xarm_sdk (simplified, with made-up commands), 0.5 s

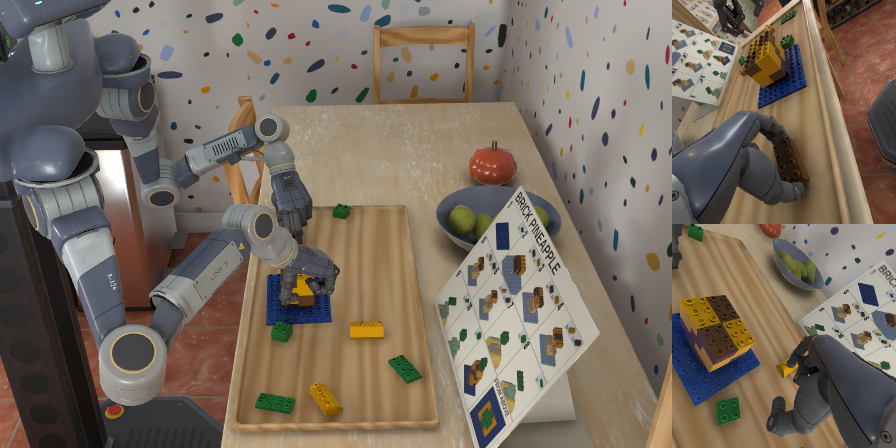R 454 -118 842, 0 0 -100, 86 50 0, 27, tips 16 18 106, 16 76 108, 6 43 74, -10 40 66, -21 39 60. L 394 216 766, 0 0 -100, -37 93 0, 58, tips 15 -9 125, 23 -82 125, 6 -82 125, -10 -40 64, -21 -39 58. Base. Camera 512 -1270 1734, 0 84 -54, 100 -1 -2
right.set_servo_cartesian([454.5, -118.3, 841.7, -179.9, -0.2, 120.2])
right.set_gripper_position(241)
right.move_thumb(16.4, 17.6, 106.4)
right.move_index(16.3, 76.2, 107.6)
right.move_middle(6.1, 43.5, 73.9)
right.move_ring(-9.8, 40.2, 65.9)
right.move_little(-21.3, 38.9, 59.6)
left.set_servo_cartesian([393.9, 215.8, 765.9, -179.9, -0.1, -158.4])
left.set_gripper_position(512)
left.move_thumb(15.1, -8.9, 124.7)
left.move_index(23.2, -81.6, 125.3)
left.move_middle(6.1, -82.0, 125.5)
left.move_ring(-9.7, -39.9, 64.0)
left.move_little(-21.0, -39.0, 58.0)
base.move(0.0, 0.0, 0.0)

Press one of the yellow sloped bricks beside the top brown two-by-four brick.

right.set_servo_cartesian([465.4, -185.8, 826.0, -179.7, 0.1, 81.4])
right.set_gripper_position(242)
right.move_thumb(16.3, 18.0, 106.4)
right.move_index(16.3, 76.3, 107.6)
right.move_middle(6.1, 43.1, 73.2)
right.move_ring(-9.9, 40.6, 65.4)
right.move_little(-20.7, 39.4, 59.7)
left.set_servo_cartesian([398.7, 186.2, 817.4, -180.0, -0.1, -146.6])
left.set_gripper_position(374)
left.move_thumb(18.1, -51.3, 113.6)
left.move_index(21.3, -58.6, 121.4)
left.move_middle(5.2, -60.1, 119.4)
left.move_ring(-9.6, -39.7, 58.7)
left.move_little(-20.2, -39.0, 54.2)
